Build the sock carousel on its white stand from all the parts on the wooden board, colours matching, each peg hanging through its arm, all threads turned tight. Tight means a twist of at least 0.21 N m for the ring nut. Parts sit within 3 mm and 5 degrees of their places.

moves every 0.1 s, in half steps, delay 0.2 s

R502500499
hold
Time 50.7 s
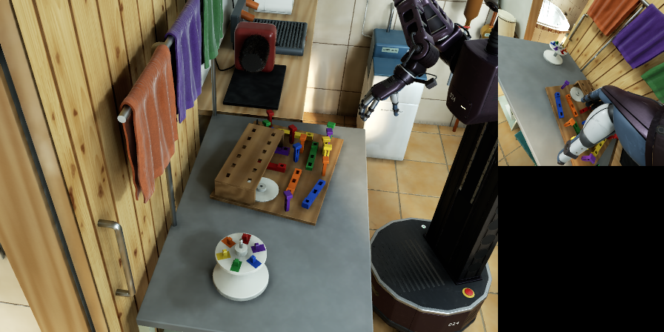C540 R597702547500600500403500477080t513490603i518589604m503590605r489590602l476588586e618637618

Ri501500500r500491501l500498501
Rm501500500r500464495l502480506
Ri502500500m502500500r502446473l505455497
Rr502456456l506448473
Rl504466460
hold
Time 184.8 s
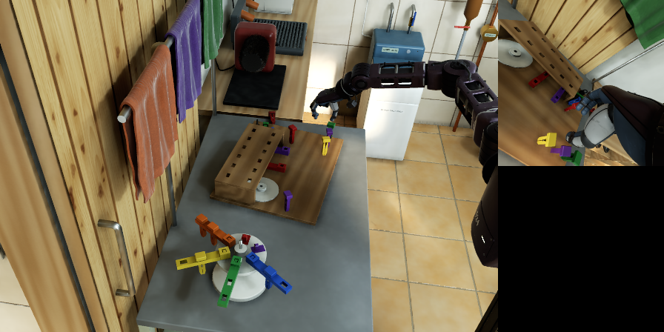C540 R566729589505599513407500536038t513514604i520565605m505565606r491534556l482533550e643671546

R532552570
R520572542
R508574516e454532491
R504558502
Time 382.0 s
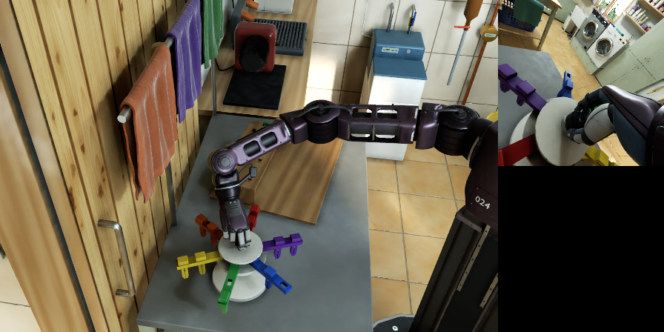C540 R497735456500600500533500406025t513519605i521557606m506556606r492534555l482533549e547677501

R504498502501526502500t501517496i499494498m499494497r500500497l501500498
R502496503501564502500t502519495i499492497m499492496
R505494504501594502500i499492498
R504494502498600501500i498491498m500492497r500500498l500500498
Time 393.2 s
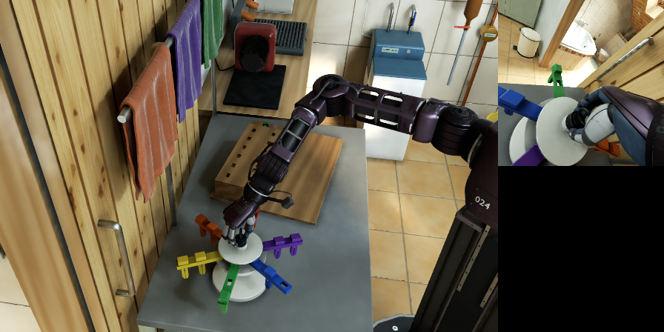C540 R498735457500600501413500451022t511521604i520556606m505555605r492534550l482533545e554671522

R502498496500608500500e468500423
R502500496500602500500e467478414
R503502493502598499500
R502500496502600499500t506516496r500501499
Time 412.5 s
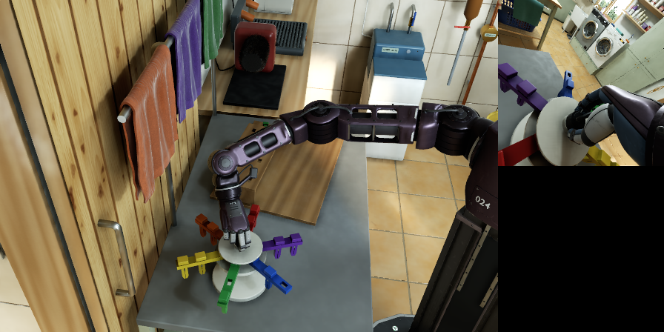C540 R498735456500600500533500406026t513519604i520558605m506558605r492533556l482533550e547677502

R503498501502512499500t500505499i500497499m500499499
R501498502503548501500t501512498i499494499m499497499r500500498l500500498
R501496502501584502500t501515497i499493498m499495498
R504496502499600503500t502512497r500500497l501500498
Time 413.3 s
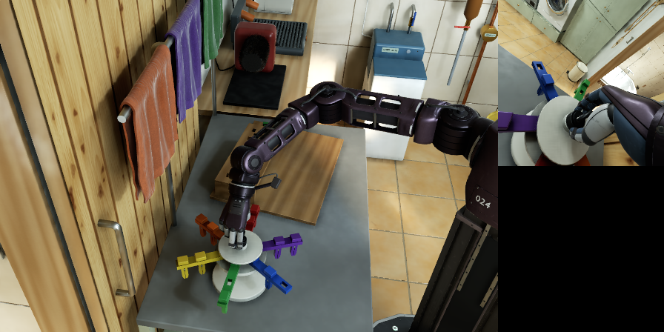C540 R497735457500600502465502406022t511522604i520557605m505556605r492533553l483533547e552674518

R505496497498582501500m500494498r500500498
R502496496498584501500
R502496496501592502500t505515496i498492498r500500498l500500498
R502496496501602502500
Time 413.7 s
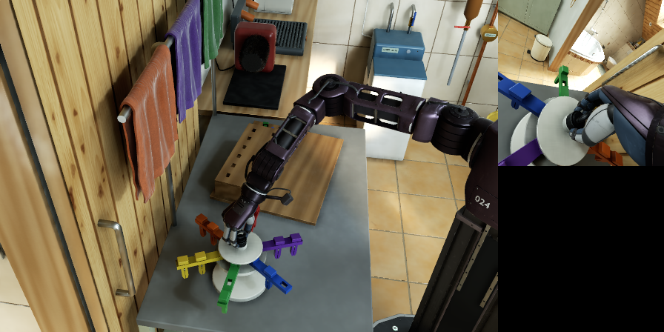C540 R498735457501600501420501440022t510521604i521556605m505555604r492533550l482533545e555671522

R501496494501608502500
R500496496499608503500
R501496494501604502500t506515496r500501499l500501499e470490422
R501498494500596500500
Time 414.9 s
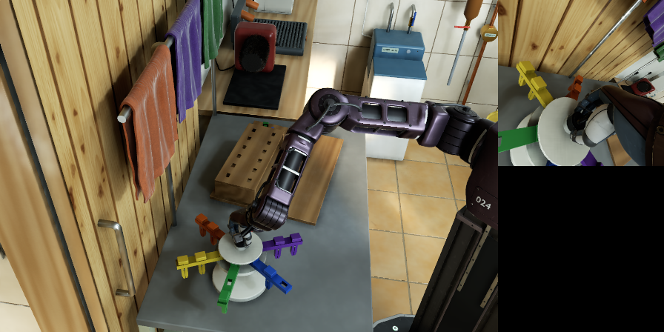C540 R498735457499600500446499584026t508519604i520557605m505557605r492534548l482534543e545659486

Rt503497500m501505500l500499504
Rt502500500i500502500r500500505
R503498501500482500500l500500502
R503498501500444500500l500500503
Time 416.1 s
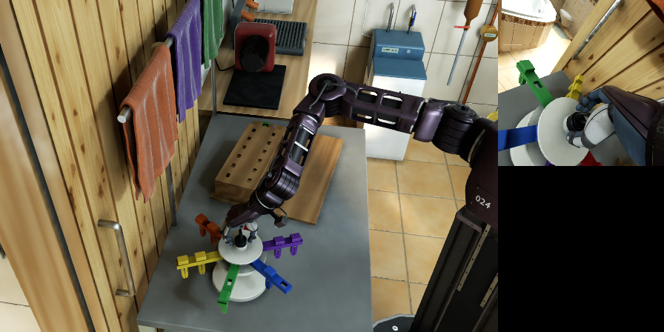C540 R497735456501600501401501487037t512515604i520564605m506564605r492534555l482533550e550666513

R502498499499416498500
R502498499500420500500
R500498500500422500500
R500498500500422500500
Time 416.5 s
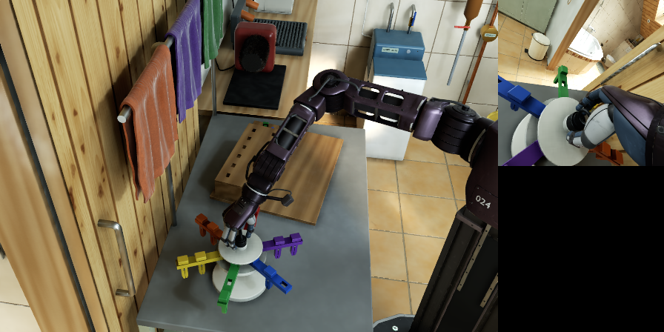C540 R498735456501600501432502427037t512515604i520564605m506564605r492534555l483533550e554667520

R501498497500412500500
R504500495498400501500t500504500i500495500m500496500e481550451
R505498497497392499500m500495500
R506502498499396498500t500504500i500495500
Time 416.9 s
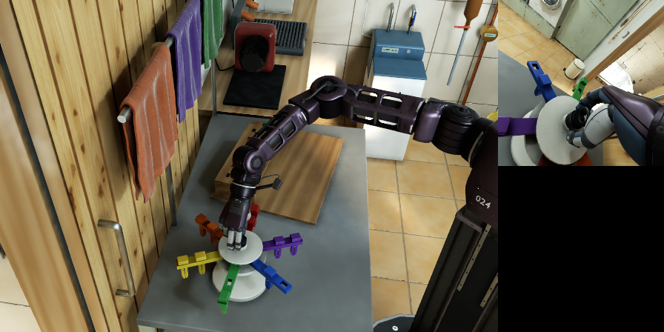C540 R497735457500600502475502403037t512515604i520564605m506564605r492534555l483533550e552669517

R504496495497428499500t500503500i500495500m500495500
R505496497500468500500t500503500i500499500m500495500
Rt500499500i500501500m500495500
R504496502m500495500
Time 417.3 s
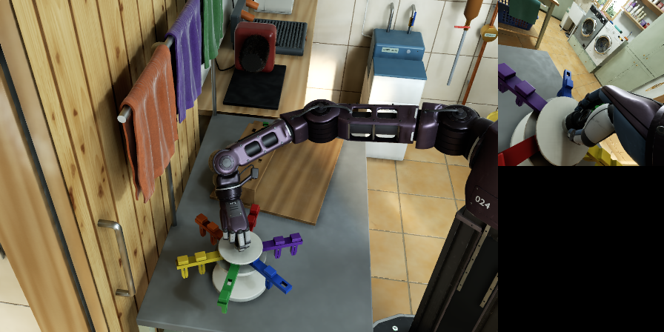C540 R498735456501600500533500405026t513518604i520558605m506557605r492534555l483533550e547677502

Rt500502500i500498500m500499500
R502500499501518502500t501507499i500495499m500497498r500500499l500500499
R501500502501556502500t501508499r500500497l500500498
R502500503499588503500t501509498i499495499m500496498
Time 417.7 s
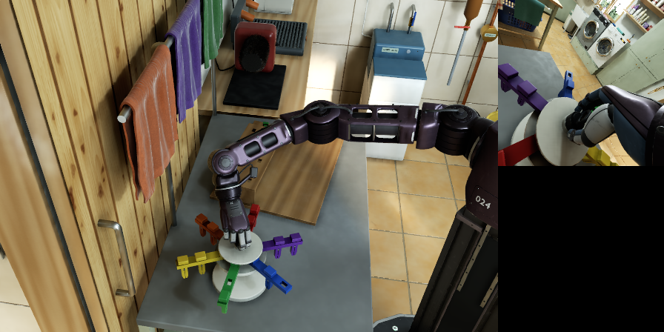C540 R498735456500600501530501405025t513519604i520557605m506556605r492534555l482533550e547677503

R504498502498600501500t501510498m499495499l500500498
R503498501498598501500t502511498i499493499m499493498r500500498l500500498e527476566
R502500499498590501500t503512497i499492498r500500498
R503500498498584501500t503513497i499491498m500492497r500500498l500500498
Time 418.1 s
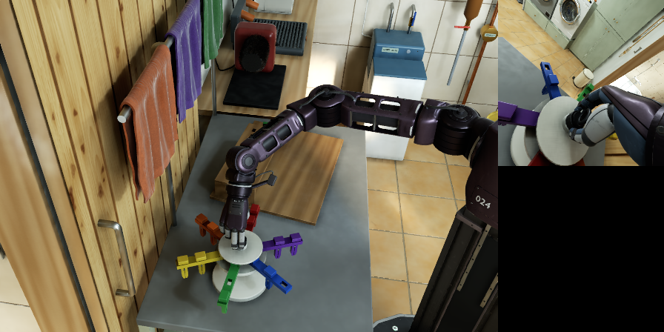C540 R497735457500600501469501405023t511521604i520557605m505556605r492533552l482533547e553673518

R503500498498580501500t504515496r500500498
R503500498498580501500r500500498l500501498
R503498498498584501500r500501498
R502498496500592500500l500501498
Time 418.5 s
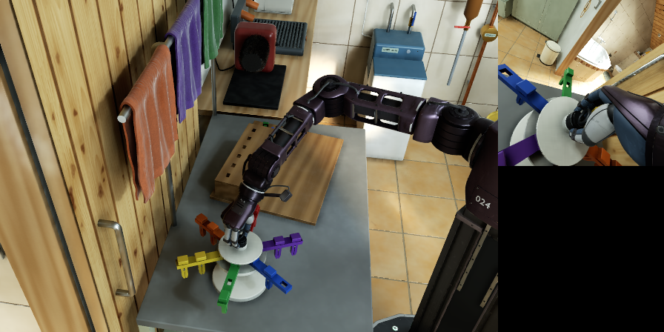C540 R497735457500600501428500430022t511521604i520556605m505555605r492533550l482533545e555671522

R502498496500602500500
R501498494501608502500e472504442
R500498496501608502500t505515496r499501499l500501499
R500500496500604500500e470488422
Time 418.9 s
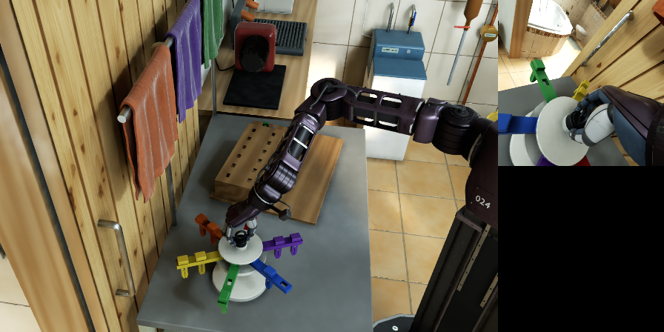C540 R498735457500600500400500495022t511521604i520556605m505555605r492534548l482534543e552672516

R501502494500596500500
R501500494502596499500t507516496r500501499
R501500494502600499500e481420370
R498496497501586502500t504508499i499496499m500496499e491430385
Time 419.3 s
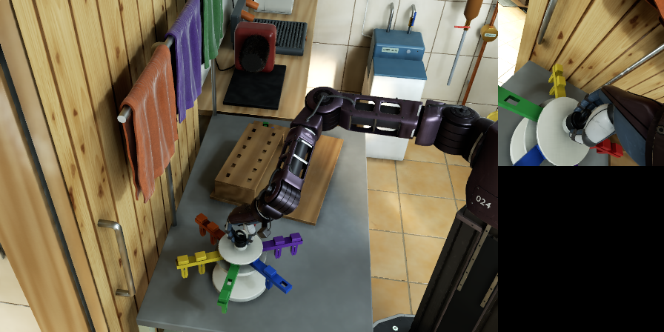C540 R498736457500600500418500557022t510521604i520556605m505555605r491535547l482535543e546668500

R497496495501550502500t499500500i500499500m500499500r500499500
Rt500497500i500502500m500502500
Rt501496500i500504500m500503500
Rt503494500i500508500m500508500r500500501l500499501
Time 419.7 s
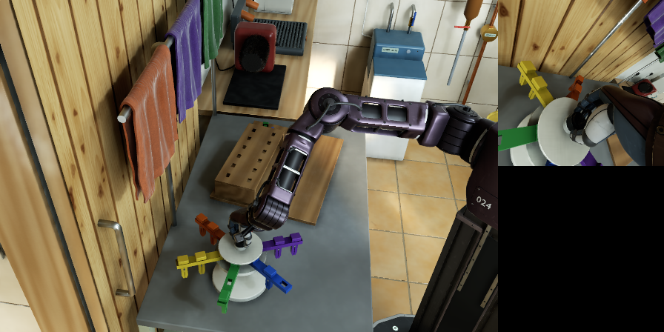C540 R498735457499600500446500584025t508518604i520556605m505556605r492535547l482535542e545659486

Rt504495500r500499505l500499503
Rt503498500r500499504l501498505
Rl500499504
R503498501500478500500t500502501r500501503l500500502
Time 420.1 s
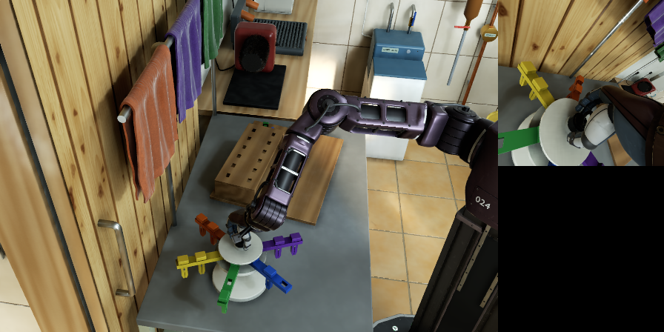C540 R497735456500600500446500584037t512513604i520563605m505563605r492534550l482534544e545659485

R503498501500440500500r500501503l500500501
R506500501500408500500t500501500l500500501
R506500501500394500500r500500502l500500501e513520603
R504500500500392500500l500500501e521546615
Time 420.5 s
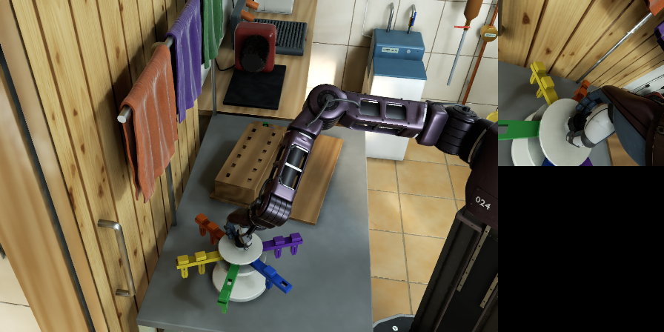C540 R497735456500600500427500568037t512514605i520564605m505564605r492535553l482534547e545658489

R502498499500392500500l500500501e528560615
R500496500500394500500r500499501l501499502
R501496502500394500500
R503498501500398500500
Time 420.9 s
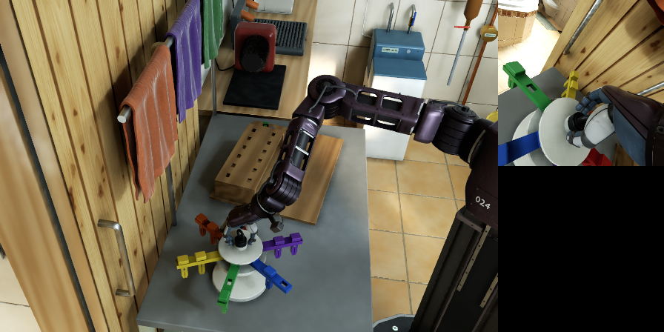C540 R498736456500600501400500503037t512515604i520564605m505564605r492534555l481534549e549665510

R503500501498408501500
R500500500498416501500
R500498500500422500500
R499498498500424500500
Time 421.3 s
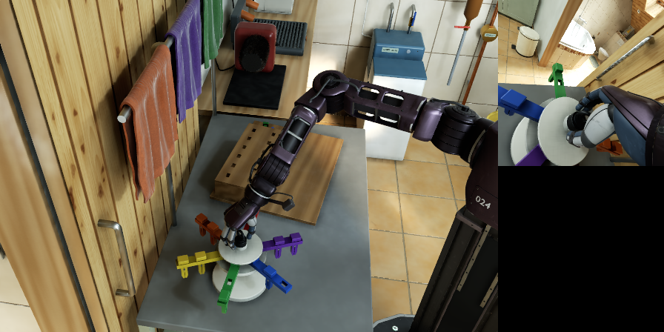C540 R498736457500600501424500435037t512515604i520564605m505564605r492534556l482533550e554667521

R501498497500424500500
R503498498500412500500
R505498497500400500500t500504500i500495500m500495500e481546451
R505498497500392500500t500505500i500494500
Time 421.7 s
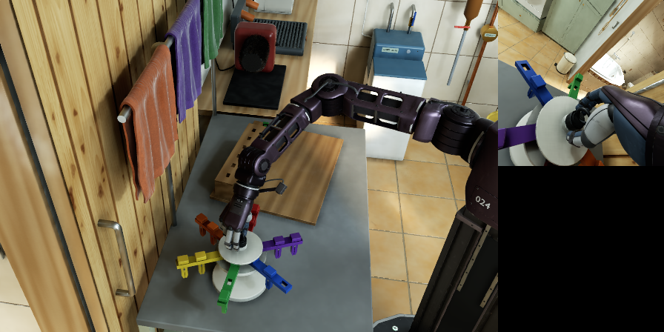C540 R497735457500600501459501409037t512515604i520564605m505564605r492533556l482533550e553669519

R503500498499396498500m500495500
R502496496497428499500t500504500i500494500m500495500
R505498497500466500500t500503500i500499500m500495500
R506498501501492502500t500499500m500495500
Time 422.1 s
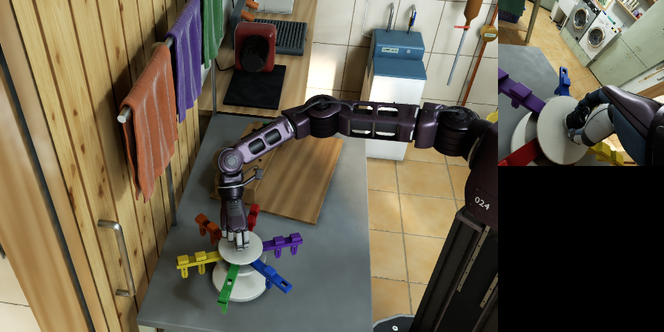C540 R497735456500600500527500404027t513519604i520559606m505559605r492533556l482533550e548676506

Rm500495500
Rt500503499i499497499m500499499
R503498501503520501500t501511498i499493498m500495497r500500499l500500499
R501498502503560501500t502519495i499489497m500492496r500500497l500500498
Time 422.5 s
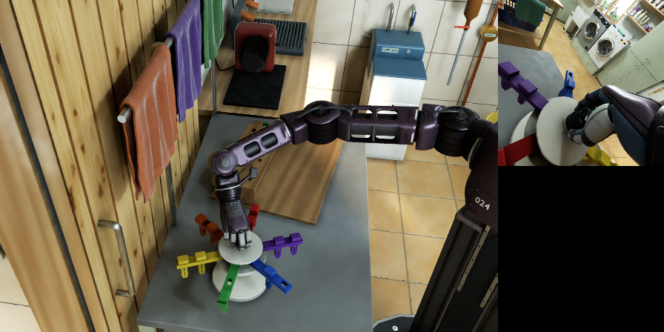C540 R498735456500600500534500406026t512518604i520559606m505555606r492533556l482533550e547678501

R502498503500594500500i499491498m500492497l501500498
R502496503498604501500t502519495i498490498m500491497l501500498
R503498501498600501500t503521494i498488497m499489496r500500498l501500498e525474562
R503498501499592503500t504523493i498486496m499487495r500500498l500500498
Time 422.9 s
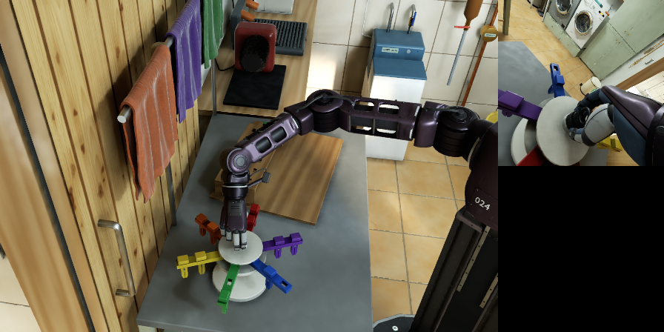C540 R497736456500600501492501400022t511521604i520557605m505555605r492533553l483533548e550676512

R504498500498586501500t504524491m499487494r500500498l500500498
R503498498498584501500r500500498l500500498
R503498498498586501500r500500498
R503498498498586501500
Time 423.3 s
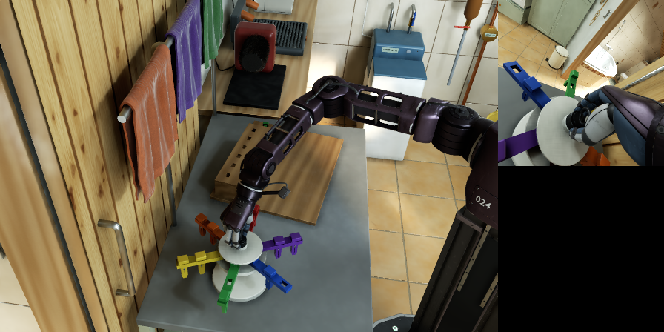C540 R497736457500600501436501423021t511521604i520556605m505555605r492533551l483533546e554671521

R501496497498578501500t506525492r500501498l500501499
R501496497501562502500
R501498497501552502500
R501498497500546500500
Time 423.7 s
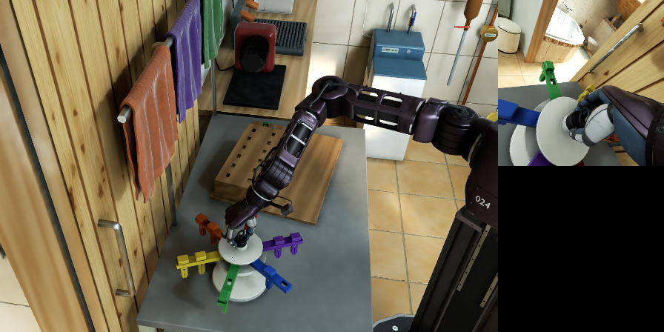C540 R498735457500600500406500466021t511521604i520556605m505554605r492534549l482533544e554671521

R501498497500546500500t506526491m500489496r499501499l500501499
R501498497500546500500
R502498496500548500500
R501498497502548499500
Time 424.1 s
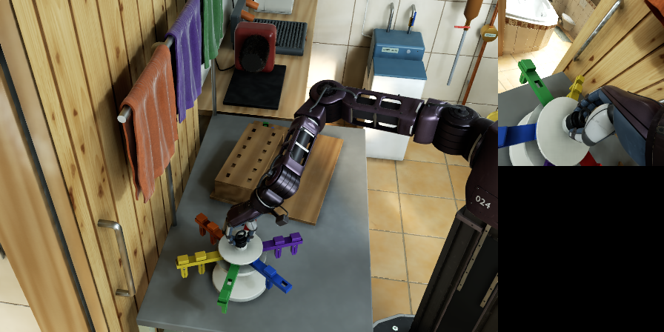C540 R498735457500600500400500497021t511521604i520555605m505554605r492535548l482534544e552672517

R500498496502546499500e484496460
R500498496502546499500e484488456
R501498497500546500500t509526491m499488495r500501499e484480456
R501498497500546500500e484476453
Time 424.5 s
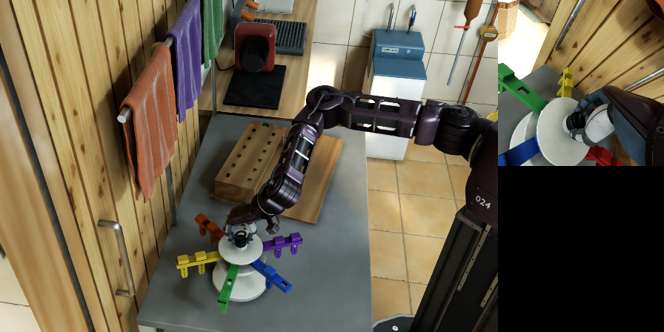C540 R498736457500600500404500527021t509521604i520555605m506554605r491535548l482535543e549672511

R501498497500548500500
R500498496502548499500
R500498496502548499500t511526490e491454437
R500496496500546500500e492450432
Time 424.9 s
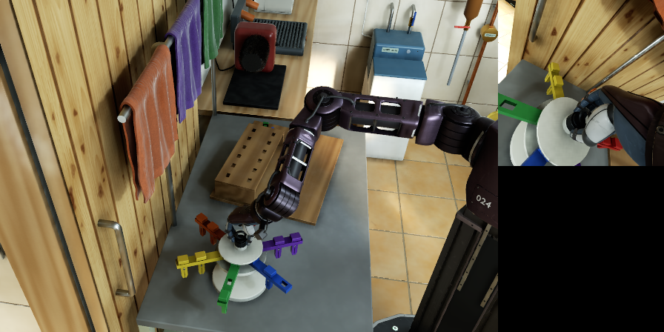C540 R498736457500600500417500555021t508521604i521555605m505554605r491536547l482535543e547668502

R501496497500548500500t513526490e495464437
R499496498500546500500e497474440
R498496497502536499500t515526490
hold
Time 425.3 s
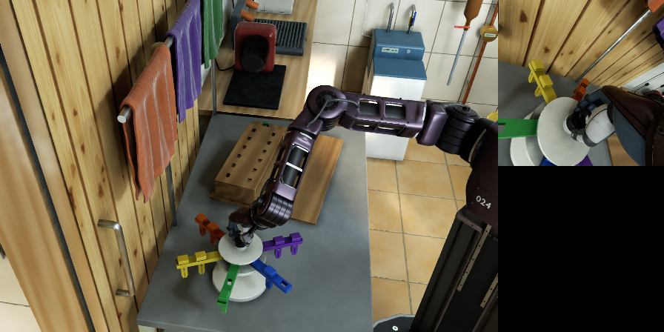C540 R498736457500600500437500578020t507522604i521555605m505554605r491536547l482535543e545660491

hold
Rt516526490i497487496
hold
R502498499500500500500
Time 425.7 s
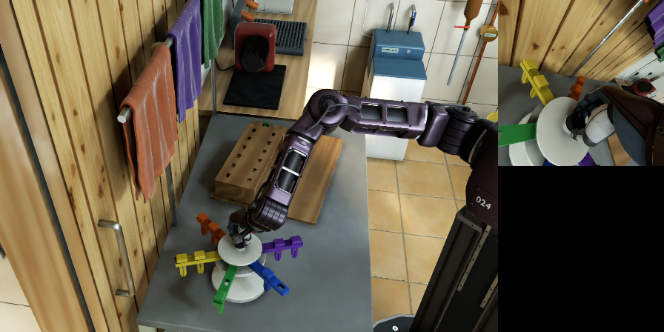C540 R498736456500600500446500584020t508521604i521554605m505553605r491536547l482535543e545659485

Rt516527489i497487495
hold
hold
R500498500t512521494i497490497m500492497
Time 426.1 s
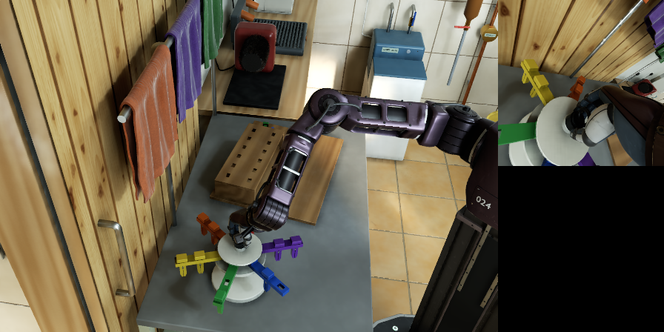C540 R498736456500600500445500583020t509521604i521555605m505553605r491536547l482535543e545659486

Rt505507499i499496499m500497499
Rt500499500i500501500m500501500
Rt500497500i500503500m500503500
Rt501496500i500506500m500506500
Rt504493500i500509500m500510500r500500503l500500501
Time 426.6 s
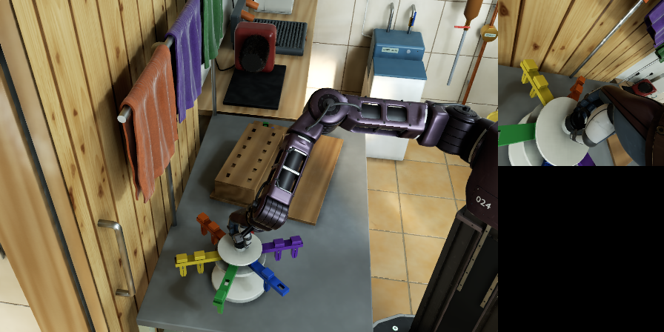C540 R498735457500600500445500584023t508519604i521556605m505554605r491536547l482535543e545659486

Rt505494500i499507500r500499503l500499505
Rt504498500r500498506l500499504
R504498500500496500500t502501500i499501500r500500504l500499502
R503498501500464500500r500500503l500500501
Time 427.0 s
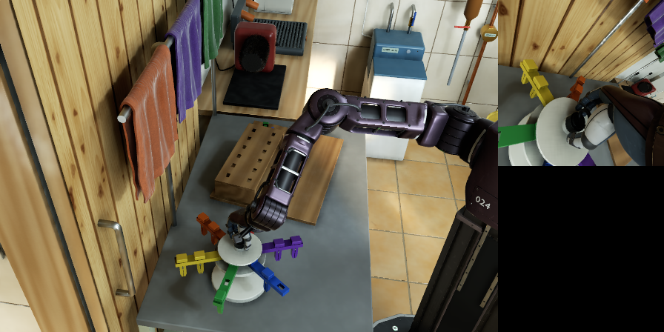C540 R497736457500600500446500584039t512512604i521564605m505563605r491535550l482534546e545659486

R498496501500428500500r500500502l500500501
R501496502500404500500t500501500r500500502e511508595
R503498501500398500500l500500501e515530606
R504498500498396501500r500500501l501500501e523544611
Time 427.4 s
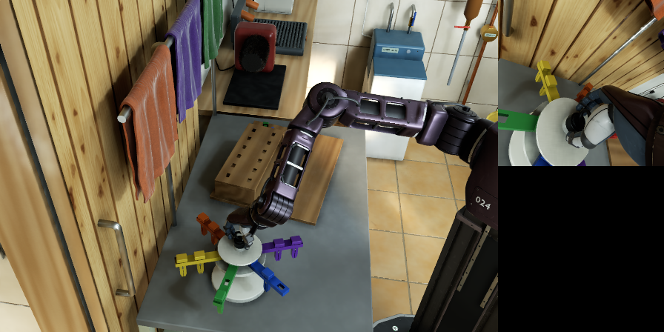C540 R497735456500600500418500557038t513514604i520565605m505564605r492534554l481534548e546658495

R502498499498398501500e528544601
R503498501500398500500r500499501l501500501
R501498502500398500500
R502498499500404500500
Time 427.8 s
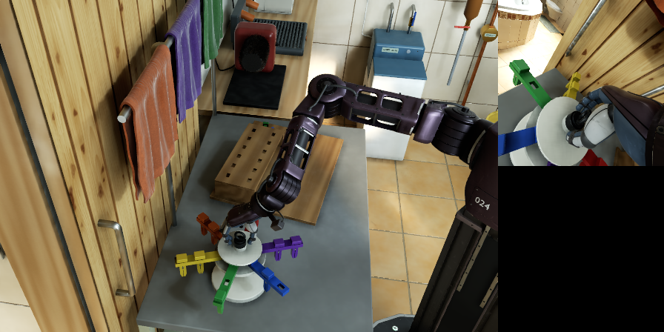C540 R497735456500600500400500499037t513514604i520565605m505564605r492534555l482534549e549665511

R502498499499410498500l500499501
R502498499499416498500
R500498500498420501500
R500498500499426503500t500504500i500495500m500495500
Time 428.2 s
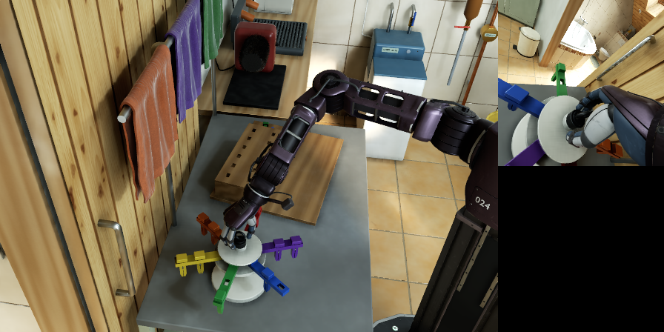C540 R498735457501600501425501434037t513514604i520565605m505564605r492534556l482533550e554667520

R502498499499448503500
Rt500504500i500495500m500495500
Rt500504500i500501500m500495500
Ri500501500m500495500
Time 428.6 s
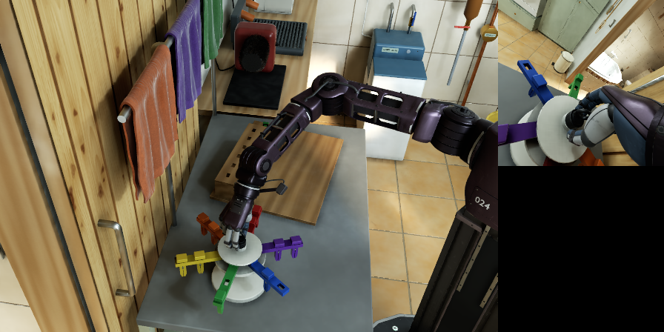C540 R497735457500600500452500412031t513517604i520561605m505560605r492534556l482533550e553668520

R504498500t500503500m500495500
Rt500503500m500500499
Rt500504500m500500499
Rt500501500
Rt500503499i500497499m500495499r500500499
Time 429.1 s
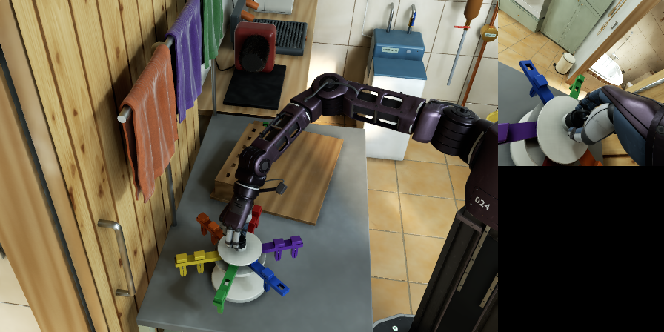C540 R497735457500600500452500412026t513521604i520562605m505558605r492534556l482533550e553669519

Rt500507498i499495499m500493498r500500497l501500498
Ri499495499m500492498
Rt500509498i499495499
Rr500500498l501500498
Rt501510498r500500498
Rm500493498r500500498l500500498
Ri500495499r500500498l500500498
Rr500500498
R504498500499508498500t501515496i500492499m500490497r500500498l500500498
R506498498499522498500t501518494i499491498m500489496r500501498l500501498
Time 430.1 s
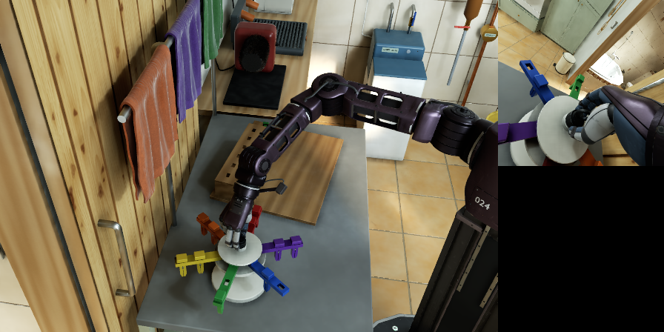C540 R497735457500600500452500412023t513523604i520560605m505556605r492533550l482533545e553669519

R508500497499536498500t501519493i499491498
R508500497500542500500t503522492i498490497m500487494
R505498497500544500500t505523491i499489497m499486494r500501499l500501499
R503498498500546500500m499485494
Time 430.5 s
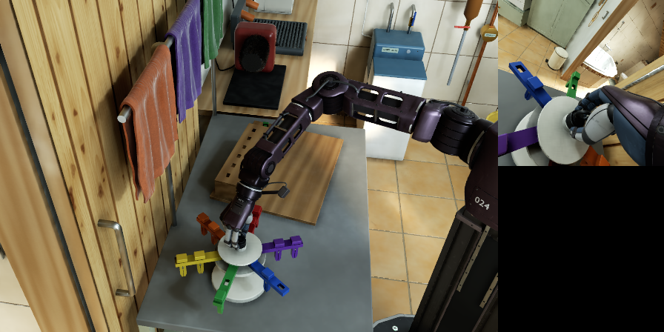C540 R497735456501600500439500421022t510523604i520559605m505557606r492534549l482534544e554668520

R503498501500546500500t508523492i499491498
R503498498500546500500t510523492i498491498r499501499l500501500
R503498498500544500500
R503498498501544502500t512522491i497490497
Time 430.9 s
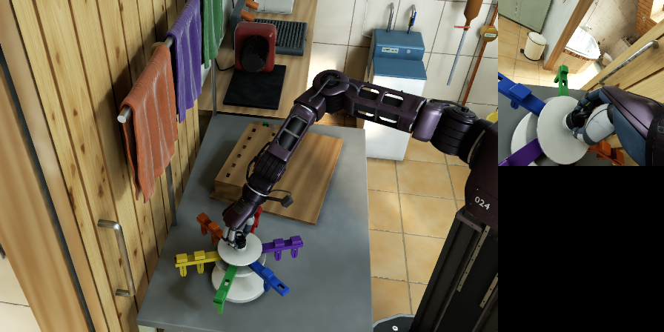C540 R497735457501600500418500442019t507525603i521558605m505556605r492535548l482534543e554667521

R503498498501540502500
R506496494500530500500
R506496491500520500500t512520492i498488497m500492496r500501500
R505496490500514500500
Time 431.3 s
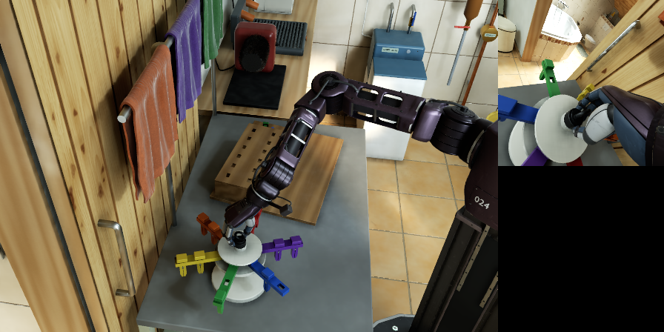C540 R497736458500600500406500467015t508527603i520559605m505551604r491535547l482535543e553667519

R504496491500514500500t513520492m500494498
R502496492500514500500
R499498491500520500500t512521491m500498499
R499500491500530500500t510519492m500499499
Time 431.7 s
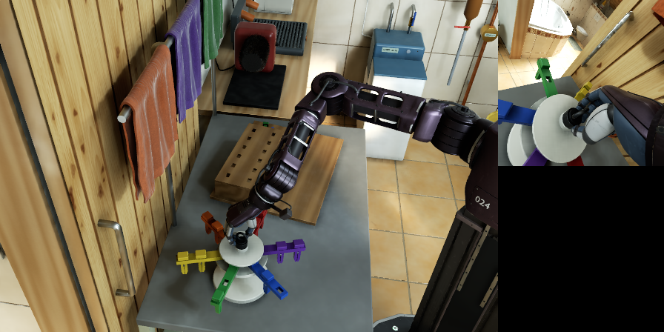C540 R498735457500600500403500477012t511527603i520558605m505546602r491536547l482535543e552667518

R498498489500538500500m500499499
R499500491500544500500
R498500489500544500500t510517493i498489497
R499500491500544500500t510520492i498485496m500496499
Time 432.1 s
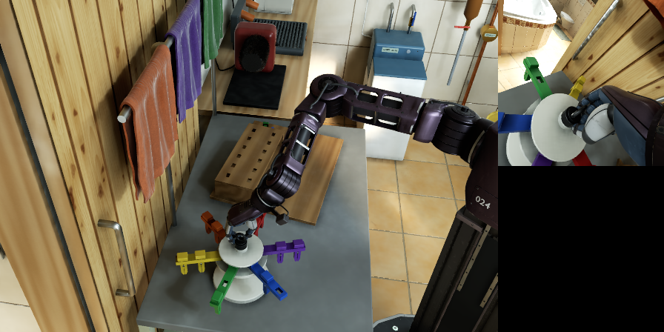C540 R498735458500600500400500502007t512530602i520556604m505544601r491536547l482535543e551667514

R499502491500544500500t503519493i499488497e486494459
R497502492500544500500m500496499
R496502490500544500500t502516493i500490497m500496499
R498500489500544500500t503513494i499492498m500494499
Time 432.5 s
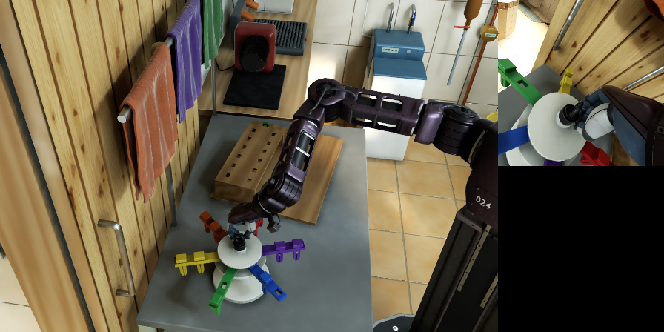C540 R498735458500600500404500528000t512537601i519551604m505542600r491536547l482535543e549667509

R501500490500544500500i499493498m500493498e489488453
R501500490502544499500t503513494i499493498e491482452
R501500490501544497500t503514494m499493497e491476444
R499500491501544497500i499493497e493476445
